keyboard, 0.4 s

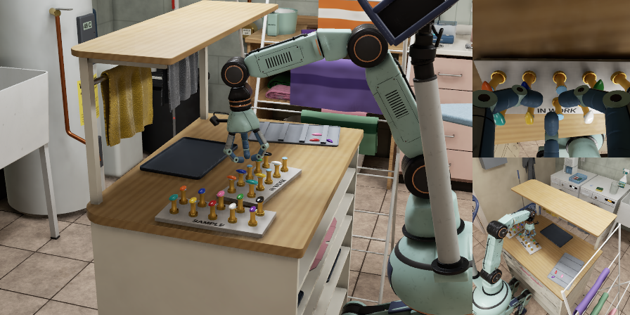R 35 674 1732, 13 99 -5, 84 -9 53, 22, tips 0 -20 132, 16 9 133, -16 10 132. Base. Camera 1600, 0 36 93, 100 0 0

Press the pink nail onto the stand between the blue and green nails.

> d48 f2 w79 k1 q4 l2 z2
